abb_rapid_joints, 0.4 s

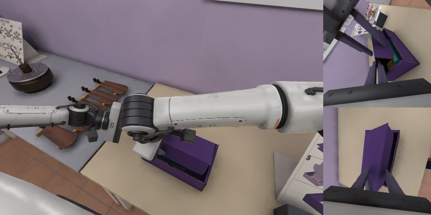R joints 94 -11 -102 94 -109 87 25, 396 115 135, 40 -5 -91, -91 11 -41, 56. L joints 51 75 -86 109 -11 27 2, 436 164 124, 36 -87 -35, -50 13 -85, 6. Torso joints 377. Base. Camera 145 29 567, 65 25 -71, 36 -93 0
T_ROB_R: MoveAbsJ [93.5,-11.5,-101.5,94.2,-109.4,87.4,24.9], vmax, fine, tool0;
T_ROB_R: g_MoveTo 55.9;
T_ROB_L: MoveAbsJ [51.3,75.4,-86.1,109.0,-11.5,27.1,2.3], vmax, fine, tool0;
T_ROB_L: g_MoveTo 5.9;
Set_torso [376.5];
Set_base [0.0,0.0,0.0];

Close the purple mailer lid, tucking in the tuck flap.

T_ROB_R: MoveAbsJ [91.7,-14.3,-106.8,95.8,-115.8,87.0,31.5], vmax, fine, tool0;
T_ROB_R: g_MoveTo 55.2;
T_ROB_L: MoveAbsJ [35.6,73.9,-76.3,106.5,3.1,29.6,-26.4], vmax, fine, tool0;
T_ROB_L: g_MoveTo 0.1;
Set_base [-0.1,0.1,0.0];
